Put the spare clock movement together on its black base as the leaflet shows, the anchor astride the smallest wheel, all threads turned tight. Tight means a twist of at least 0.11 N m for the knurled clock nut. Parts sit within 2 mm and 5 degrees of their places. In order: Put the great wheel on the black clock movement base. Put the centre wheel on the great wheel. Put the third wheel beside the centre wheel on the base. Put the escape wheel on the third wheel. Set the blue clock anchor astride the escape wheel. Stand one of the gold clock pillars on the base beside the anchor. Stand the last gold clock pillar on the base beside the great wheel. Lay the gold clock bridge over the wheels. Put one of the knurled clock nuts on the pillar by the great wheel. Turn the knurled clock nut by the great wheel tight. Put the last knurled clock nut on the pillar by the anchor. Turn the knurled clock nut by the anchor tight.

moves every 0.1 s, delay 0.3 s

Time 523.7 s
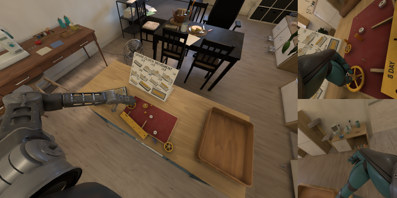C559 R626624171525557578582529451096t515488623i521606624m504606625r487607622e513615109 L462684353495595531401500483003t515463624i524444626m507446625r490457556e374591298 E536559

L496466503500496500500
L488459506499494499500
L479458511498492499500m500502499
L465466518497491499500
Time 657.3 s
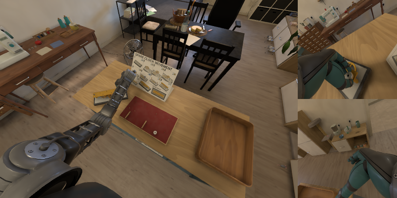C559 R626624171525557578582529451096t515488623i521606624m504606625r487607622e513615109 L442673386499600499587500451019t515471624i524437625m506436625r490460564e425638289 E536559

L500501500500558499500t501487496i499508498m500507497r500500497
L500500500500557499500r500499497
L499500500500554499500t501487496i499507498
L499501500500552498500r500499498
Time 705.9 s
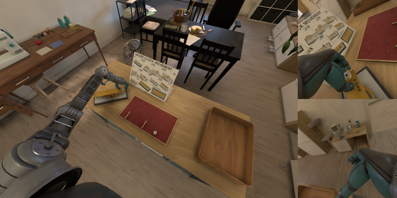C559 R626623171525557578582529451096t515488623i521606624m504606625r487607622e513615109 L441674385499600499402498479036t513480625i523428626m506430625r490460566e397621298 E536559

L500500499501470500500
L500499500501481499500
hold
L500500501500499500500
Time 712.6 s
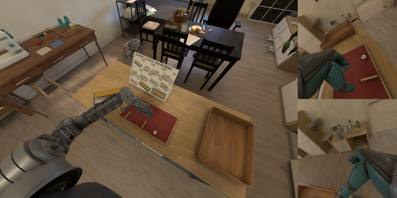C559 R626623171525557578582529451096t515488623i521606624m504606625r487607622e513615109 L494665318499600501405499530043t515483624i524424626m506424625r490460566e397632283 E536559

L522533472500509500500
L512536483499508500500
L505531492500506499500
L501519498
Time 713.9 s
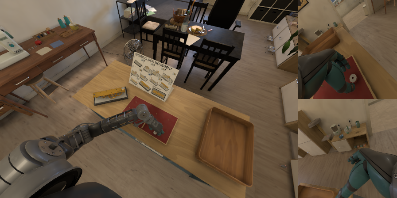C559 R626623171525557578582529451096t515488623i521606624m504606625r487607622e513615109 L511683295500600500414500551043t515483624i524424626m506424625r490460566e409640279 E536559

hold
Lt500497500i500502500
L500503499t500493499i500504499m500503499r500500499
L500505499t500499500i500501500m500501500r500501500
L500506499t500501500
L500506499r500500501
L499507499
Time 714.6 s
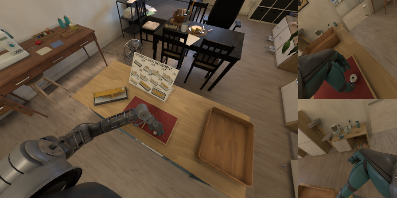C559 R626623171525557578582529451096t515488623i521606624m504606625r487607622e513615109 L511683296500600500414500551039t515480624i524426625m506425625r490459566e409640279 E536559

L499507499
L500506500
L500506500
L500506500
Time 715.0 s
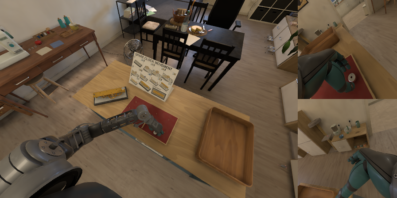C559 R626623171525557578582529451096t515488623i521606624m504606625r487607622e513615109 L511685295500600500414500551040t515481624i524426626m506425625r490460566e409640278 E536559

L500506500
L500505500
L500505500
L500505500
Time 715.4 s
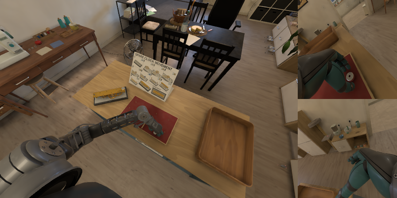C559 R626623171525557578582529451096t515488623i521606624m504606625r487607622e513615109 L511688295500600500414500551040t515481624i524426626m506425625r490460567e409640277 E536559

L500505500
L500504500e501502496
L500504500
L500500500
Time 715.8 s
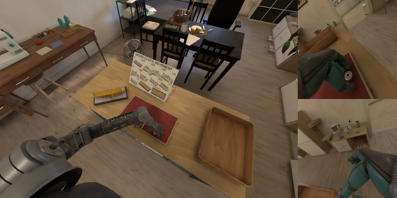C559 R626623171525557578582529451096t515488623i521606624m504606625r487607622e513615109 L511690295500600500414500551040t515481624i524426626m506425625r490460567e409640277 E536559

Li500499500
hold
hold
hold
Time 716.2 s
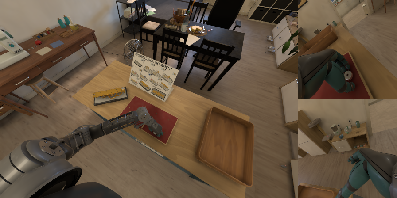C559 R626623171525557578582529451096t515488623i521606624m504606625r487607622e513615109 L511691295500600500414500551040t515481624i524426625m506425625r490460567e410641276 E536559

hold
L501499500500500499500t500495500i500505500m500505500
L502499500
Li500506500m500505500
Lt500496500i500506500m500505500
Li500506500m500505500
Lt500496500i500506500m500505500
Lt500496500i500506500m500505500
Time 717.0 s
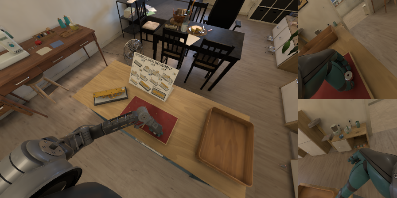C559 R626623171525557578582529451096t515488623i521606624m504606625r487607622e513615109 L511691295501600500414500551031t515477624i524431626m506430625r490460567e410641276 E536559

Lt500496500i500501500m500505500
Lt500501500m500505500
Lt500495499i499505499m500501499r500500499
Lt501489497i499508498m500503498r500500497
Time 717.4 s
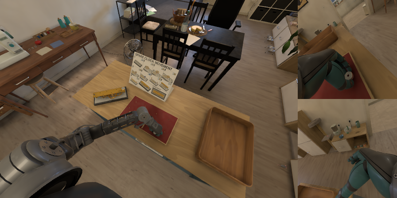C559 R626623171525557578582529451096t515488623i521606624m504606625r487607622e513615109 L511691295501600500414500551021t515473624i524437626m506436625r490460567e410641276 E536559

Lt501488497
Lt501488497m500504498r500500497
Li499507498r500500497
Lm500505498r500500497
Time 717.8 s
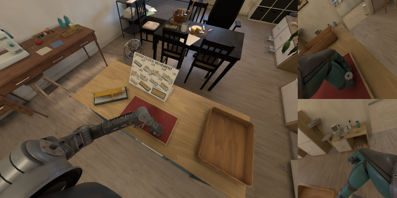C559 R626623171525557578582529451096t515488623i521606624m504606625r487607622e513615109 L511691295501600500414500551019t515473624i524439626m506438625r490460565e410641276 E536559

Lt502488497r500500497
L500499500i498507498r500500497
L500492500500499500500
L499484501500497500500t502487497r500499498
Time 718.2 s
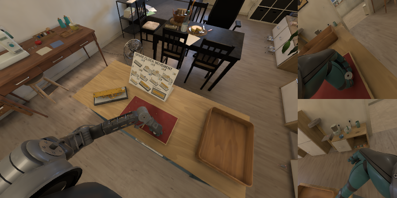C559 R626623171525557578582529451096t515488623i521606624m504606625r487607622e513615109 L511691295501600500414500551018t514472624i525439626m506438625r490460561e410641276 E536559

L498474502500492500500i499508498r500499498
L495467503500488500500t503487497
L489460506500484500500r500499499
L480458511500481500500t503486496i498508497m500506498
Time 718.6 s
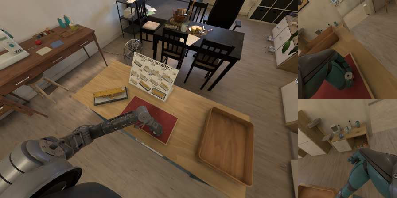C559 R626623171525557578582529451096t515488623i521606624m504606625r487607622e513615109 L511687295501600500413500549018t515472624i524439626m506438625r490459558e409641276 E536559

L470465518499480500500t502485496i498509497r500499499
L461477523499480500500r500499499
L456489526499480501500
L453497527500479501500e464485478
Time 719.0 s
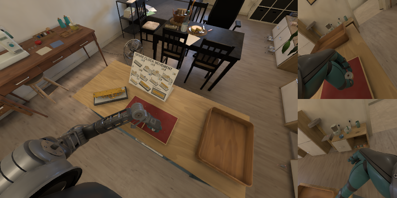C559 R626623171525557578582529451096t515488623i521606624m504606625r487607622e513615109 L507672298501600501404500530018t515472624i525439626m506438625r490458556e402638276 E536559

L453501528500479500500e467486474
L453501528500480500500e472487472
L453501528500480501500
L453500528500479501500
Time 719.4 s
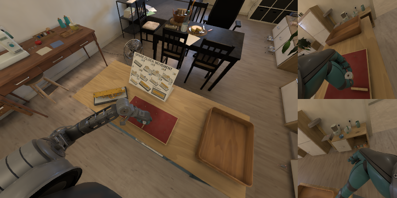C559 R626623171525557578582529452096t515488623i521606624m504606625r487607622e513615109 L490666308500600500400500501018t515472624i525439626m507438625r490457555e388632270 E536559

L453501528500479501500
L453501528500480500500
L454501528501480500500e495499476
L454500528500479501500e499501478
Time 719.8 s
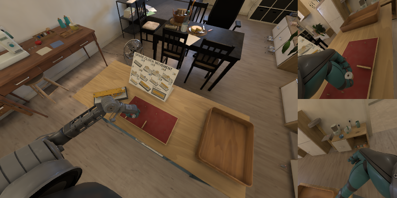C559 R626624171525557578582529451096t515488623i521606624m504606625r487607622e513615109 L470666319500600500404500472018t515472624i525439626m507438625r490457555e378627258 E536559

L453500527500479501500e501501482
L453500528500480501500
L453502528500480501500
L454500528500479500500t503485496
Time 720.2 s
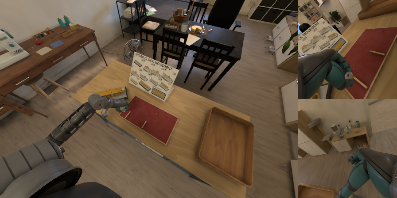C559 R626623171525557578582529451096t515488623i521606624m504606625r487607622e513615109 L451666331501600500416500446018t515472624i525439626m507438625r490457555e375626249 E536559

L454500528501479500500
L453500528501480501500
L453500528500480501500
L453500528500480501500
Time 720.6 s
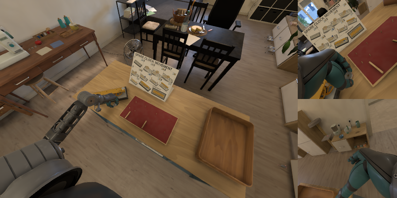C559 R626623171525557578582529451096t515488623i521606624m504606625r487607622e513615109 L432666342501600500435500424018t515472624i525439626m507438625r490457555e375627245 E536559

L454500528500479501500
L454500528500479501500
L454500528500480500500
L455501527500481500500
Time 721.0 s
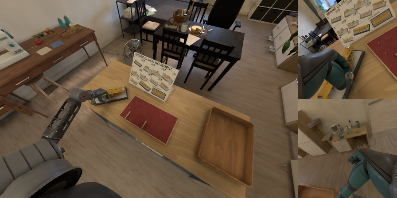C559 R626623171525557578582529451096t515488623i521606624m504606625r487607622e513615109 L413666353500600500460500408018t516472624i525439626m507438625r490457555e377628246 E536559

L460501524500482501500
L466500520500485501500
L476502514501489501500
L485504509501492501500
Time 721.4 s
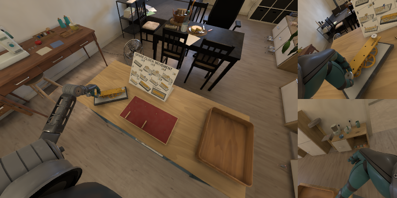C559 R626623171525557578582529451096t515488623i521606624m504606625r487607622e513615109 L394666365501600500487500401018t516472624i525439626m507438625r490457555e378629252 E536559

L494504504
L498501501500498500500
hold
hold
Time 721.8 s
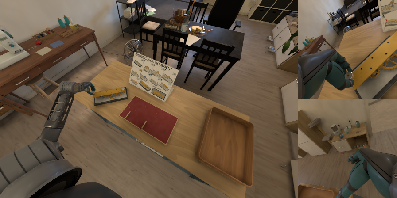C559 R626624171525557578582529451096t515488623i521606624m504606625r487607622e513615109 L383667371500600500505500400018t516472624i525439626m507438625r490457555e379629257 E536559

L500501500
L500502500
L500504500
L500505499
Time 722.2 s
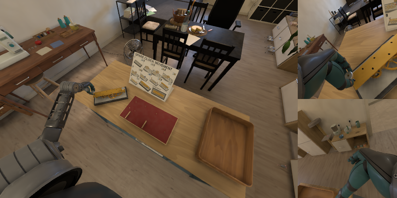C559 R626623171525557578582529451096t515488623i521606624m504606625r487607622e513615109 L382667371500600500507500400018t516472624i525439626m507438625r490457555e380630257 E536559

L500505499
L500504499
L500503500
L500503500
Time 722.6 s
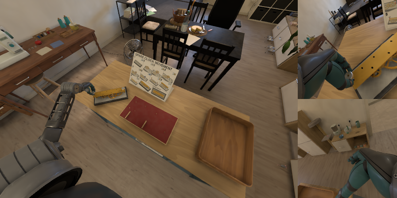C559 R626623171525557578582529451096t515488623i521606624m504606625r487607622e513615109 L382669371500600500507500400018t516472624i525439626m507438625r490457555e380630257 E536559

L500503500t503485496i498510497
L500504500
L500504500
L500504500
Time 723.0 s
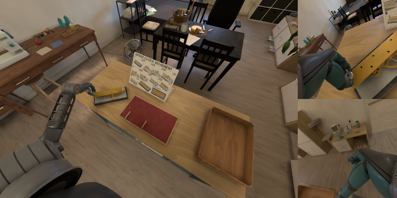C559 R626623171525557578582529451096t515488623i521606624m504606625r487607622e513615109 L382670371500600500507500400018t516472624i525439626m507438625r490457555e380630257 E536559

L500505500
L500505500
hold
L500500500
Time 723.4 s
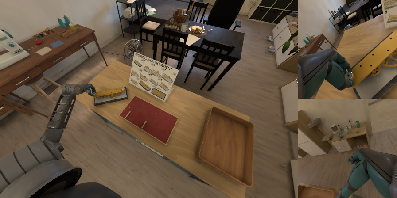C559 R626623171525557578582529451096t515488623i521606624m504606625r487607622e513615109 L382672371500600500507500400018t516472624i525439626m506439625r490457555e381630256 E536559

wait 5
L500500500500508500500t503483495
L500500500500517500500t503482495i497510496
L500501500500531500500
L500501500500542500500i498511496
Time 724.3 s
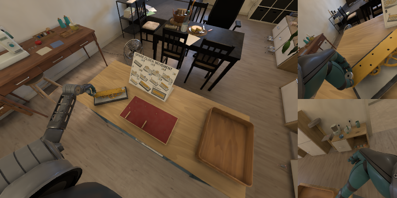C559 R626623171525557578582529451096t515488623i521606624m504606625r487607622e513615109 L382672371500600500507500400018t516472624i525439626m506439625r490457555e381631256 E536559

L500501500500549500500e486479524
L500501500500552500500
L501501499500553500500
L501502499500555500500
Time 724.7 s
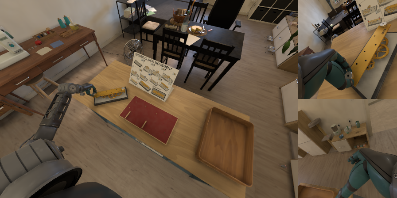C559 R626623171525557578582529451096t515488623i521606624m504606625r487607622e513615109 L382672371500600500468500405018t517472624i524439626m506439625r490457555e374624259 E536559

L501502500499554500500t501482494
L501502500499552500500
L500501499500540500500
L499500499500521500500
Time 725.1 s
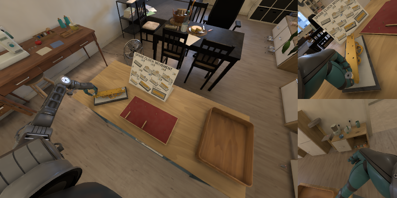C559 R626624171525557578582529451096t515488623i521606624m504606625r487607622e513615109 L383673371500600501412500452017t517472624i525439626m506439625r490457555e373616275 E536559

Lt500483495
hold
hold
L500501500500493500500t501491498i499506498m500503499
